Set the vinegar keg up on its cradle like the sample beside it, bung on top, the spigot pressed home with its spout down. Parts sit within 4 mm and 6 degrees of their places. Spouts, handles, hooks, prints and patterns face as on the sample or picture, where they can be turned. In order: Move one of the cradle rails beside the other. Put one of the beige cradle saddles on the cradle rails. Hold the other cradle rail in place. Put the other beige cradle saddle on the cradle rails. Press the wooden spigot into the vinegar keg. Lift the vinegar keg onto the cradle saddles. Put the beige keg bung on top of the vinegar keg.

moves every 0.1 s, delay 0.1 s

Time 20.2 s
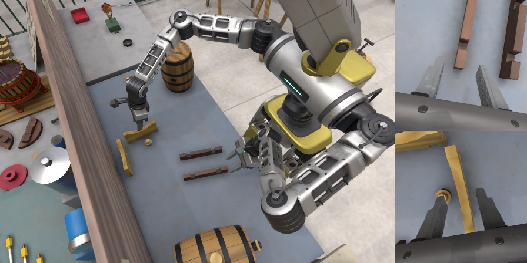C560 R431708378479597489454500589042e483632439 L527717335444582488480500598045e548642276

R499523499 L494518498
R499531500 L492523498
R500531500 L492524499
R500526500 L494521499
R500519500 L496514499
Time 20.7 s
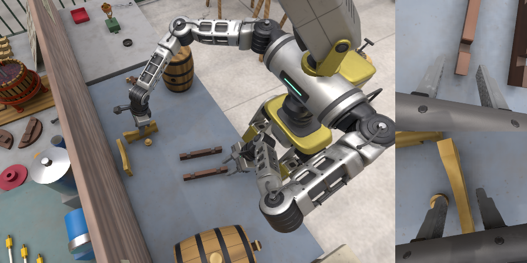C560 R431718377479597489454500589042e483638436 L524725334444582488480501598045e548647278

R500510500 L498507499
L499502500
hold
R500499500500500500460 L500500500500500500460
R500500500500500500460 L500500500500500500460
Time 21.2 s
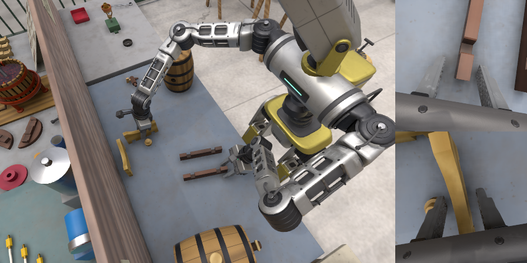C560 R431725377479597489454500589042e483640435 L523730334444582488480501598045e548649278

R500500500500500500467 L500500500500500500460
hold
hold
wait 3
R500488500
R500475500500499500500e499485505
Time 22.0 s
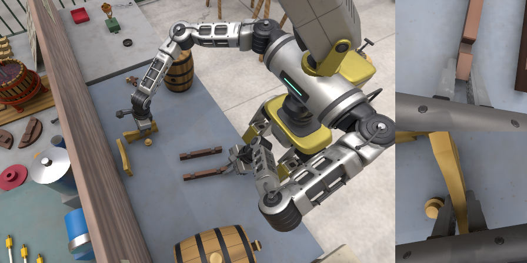C560 R431725377479597489454500589015e483640435 L523730334444582488480501598015e548649278

R502470498501494500500
R507472496502489499500
R514474489502485499500
R521477484502483499500
R527484481502483498500
